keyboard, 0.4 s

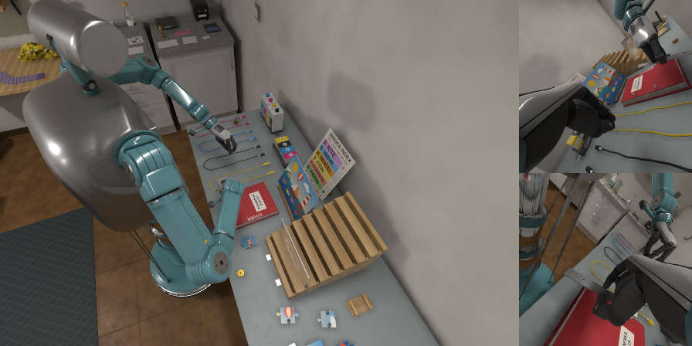R -137 938 570, -1 100 0, -37 -1 93, 6, tips 18 31 107, 19 59 109, 6 45 63. L -125 899 790, 32 93 -20, -79 37 48, 0, tips 14 -39 124, 21 -48 125, 4 -49 125. Base. Camera 1020, 1 80 59, 100 -1 0

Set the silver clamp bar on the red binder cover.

R> d10 f3 w9 k1 j2 x6
